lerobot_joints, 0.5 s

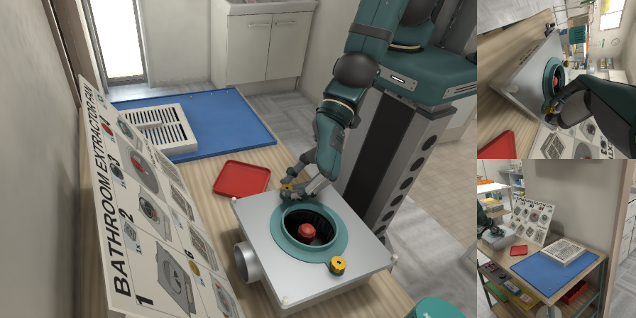R joints -28 35 123 -27 -55, 553 243 105, 58 -25 -78, 35 93 -4, 17, tips 15 29 125, 21 62 126, 4 60 125. Torso joints 713. Base. Camera 837 544 496, -38 -67 -64, -89 45 5
{"j1.pos": -28.2, "j2.pos": 34.5, "j3.pos": 123.2, "j4.pos": -27.4, "j5.pos": -55.4, "grip.pos": 18, "thumb_x.pos": 14.6, "thumb_y.pos": 29.3, "thumb_z.pos": 124.6, "index_x.pos": 20.9, "index_y.pos": 62.0, "index_z.pos": 126.3, "middle_x.pos": 4.1, "middle_y.pos": 60.5, "middle_z.pos": 125.3, "t1.pos": 713.2, "forward.pos": 0.0, "left.pos": 0.0, "turn_left.pos": 0.0}

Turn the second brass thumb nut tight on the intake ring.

{"j1.pos": -24.9, "j2.pos": 34.4, "j3.pos": 115.3, "j4.pos": -8.6, "j5.pos": -9.3, "grip.pos": 0, "thumb_x.pos": 16.7, "thumb_y.pos": 44.3, "thumb_z.pos": 120.5, "index_x.pos": 21.0, "index_y.pos": 54.3, "index_z.pos": 122.8, "middle_x.pos": 4.1, "middle_y.pos": 59.3, "middle_z.pos": 123.6, "t1.pos": 713.1, "forward.pos": 0.0, "left.pos": 0.0, "turn_left.pos": 0.0}
